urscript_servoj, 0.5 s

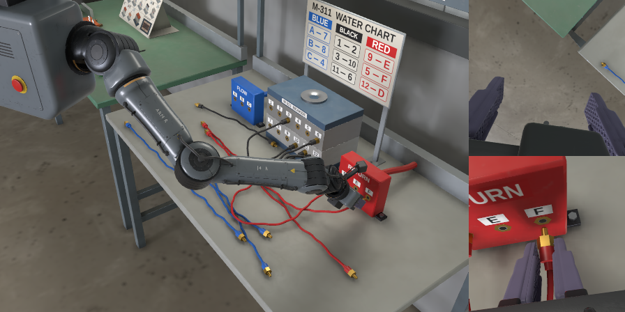R joints -28 48 45 62 -39 -9 -132, 302 -840 852, 61 -36 -71, -51 -86 -1, 18. L joints 143 -3 132 71 78 61 -144, 535 396 1315, 0 0 -100, 0 -100 0, 94. Torso joints 464. Base. Camera -764 -975 1771, 72 36 -59, 44 -90 -1
servoj([-0.4868, 0.8435, 0.7813, 1.0875, -0.6863, -0.1560, -2.3068]) # right
rq_move(206) # right
servoj([2.4913, -0.0521, 2.3089, 1.2459, 1.3571, 1.0620, -2.5160]) # left
rq_move(0) # left
set_torso([0.464])
set_base([0.000, 0.000, 0.0000])

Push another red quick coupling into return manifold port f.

servoj([-0.4159, 0.9002, 0.7158, 1.0007, -0.6966, -0.1361, -2.3117]) # right
rq_move(255) # right
servoj([2.4913, -0.0502, 2.3113, 1.2427, 1.3570, 1.0637, -2.5138]) # left
set_base([0.000, 0.000, 0.0002])
